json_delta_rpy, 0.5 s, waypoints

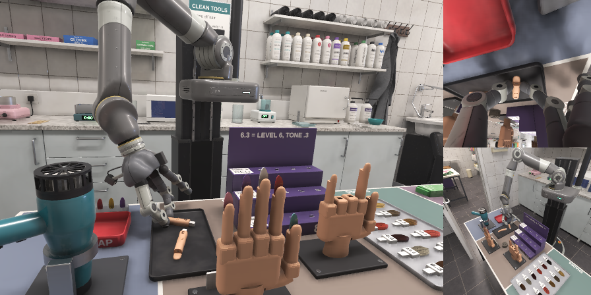R 430 -290 28, 26 37 -89, -82 57 0, 11, tips 0 -20 176, 30 118 162, 0 15 178, -30 119 162. Camera 998 -436 342, -86 45 -22, 45 89 5

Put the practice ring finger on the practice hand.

{"arm": {"position": {"x": 0.2, "y": 0.8, "z": 31.8}, "rotation": {"roll": 0.1, "pitch": 0.2, "yaw": 0.0}, "grip": 0.00, "thumb": {"thumb_x": 0.0, "thumb_y": 4.2, "thumb_z": -1.1}, "index": {"index_x": 0.0, "index_y": -12.5, "index_z": 8.5}, "middle": {"middle_x": 0.0, "middle_y": -5.9, "middle_z": -2.0}, "ring": {"ring_x": 0.0, "ring_y": -10.8, "ring_z": 8.2}}}
